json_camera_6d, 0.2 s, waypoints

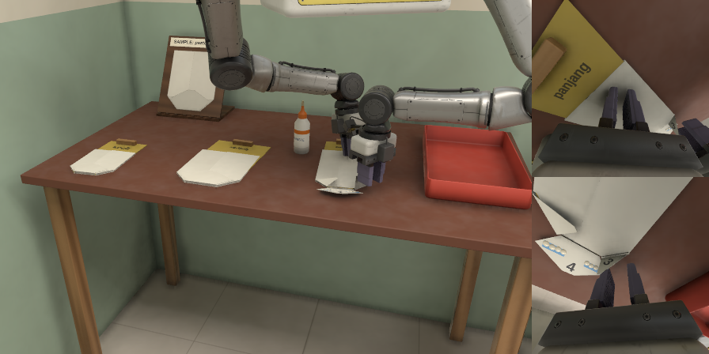R 241 0 1110, 0 90 43, 83 -24 51, 23. L 233 -71 1298, 13 97 22, 43 14 -89, 13. Base. Camera 516, 0 -90 -43
{"right": {"position": [0.241, 0.000, 1.110], "rotation": [-0.562, -0.355, 0.747, 0.827, -0.243, 0.506], "gripper": 0.023}, "left": {"position": [0.233, -0.071, 1.298], "rotation": [0.895, -0.206, 0.395, 0.427, 0.142, -0.893], "gripper": 0.013}, "base": [0.000, 0.000, 0.000]}

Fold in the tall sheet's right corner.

{"right": {"position": [0.231, 0.000, 1.127], "rotation": [-0.561, -0.362, 0.744, 0.828, -0.244, 0.506], "gripper": 0.023}, "left": {"position": [0.232, -0.065, 1.298], "rotation": [0.894, -0.211, 0.396, 0.428, 0.140, -0.893], "gripper": 0.013}, "base": [0.000, 0.000, 0.000]}
